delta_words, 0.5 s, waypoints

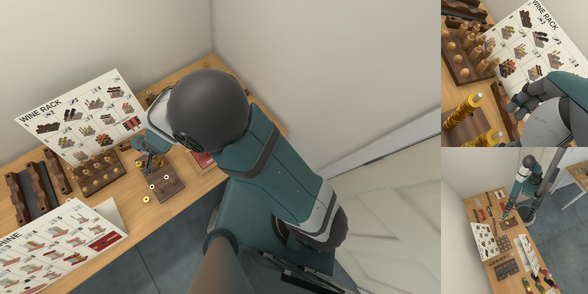R -280 721 259, 0 100 0, -87 0 49, 44, tips 15 17 125, 24 77 125, 6 76 125. Base. Head 18 69. Camera 924, 0 93 36, 100 0 0

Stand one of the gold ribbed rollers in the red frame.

R left 1 down 62 away 4 tipaway 0 close 1t500500500i500500500m500500500 E499500
